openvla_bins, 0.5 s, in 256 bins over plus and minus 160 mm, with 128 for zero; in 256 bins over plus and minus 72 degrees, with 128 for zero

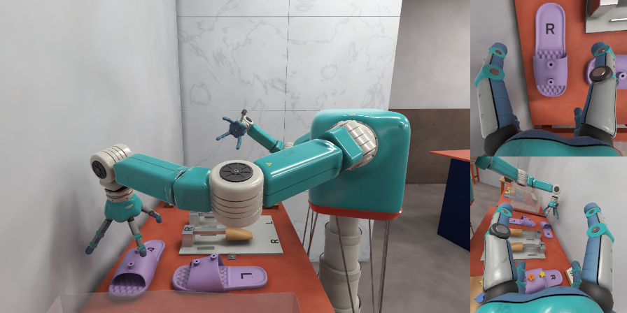R -17 -106 1131, -32 30 -90, -85 32 41, 126, tips 0 -73 123, 72 0 123, 0 72 123, -72 0 123. L -271 202 645, -3 88 47, 75 -29 60, 126, tips 0 80 119, 79 0 119, 0 -94 110, -79 0 119. Base. Camera 468, 0 -98 -22

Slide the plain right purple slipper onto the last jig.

128 128 128 128 128 128 255 128 128 128 128 128 128 128 128 128 128 128 128 127 147 131 126 128 125 255 128 128 128 128 128 128 128 137 134 128 128 128 128 128 128
